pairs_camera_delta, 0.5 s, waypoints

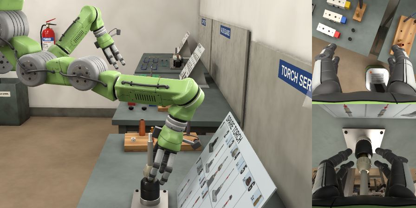R 2 203 1073, -34 91 24, 1 26 -96, 54, tips 18 -35 146, 18 35 147, -18 35 147, -18 -35 147. L -191 -201 1755, 43 82 37, 30 26 -92, 126, tips 18 74 147, 18 -74 147, -18 -74 147, -18 74 147. Base. Camera 1363, 1 -97 -26

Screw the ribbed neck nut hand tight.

R: position x=+0 y=+0 z=+0 rotation rx=+0.0 ry=+0.1 rz=+0.0 grip=-8 thumb thumb_x=+0 thumb_y=+4 thumb_z=+0 index index_x=+0 index_y=-4 index_z=+0 middle middle_x=+0 middle_y=-28 middle_z=-6 ring ring_x=+0 ring_y=+27 ring_z=-6 | L: position x=+0 y=+0 z=+0 rotation rx=-0.1 ry=+0.0 rz=-0.1 index index_x=+0 index_y=+0 index_z=+0 ring ring_x=+0 ring_y=+0 ring_z=+0 | base forward=+0 left=+0 turn_left=+0.0
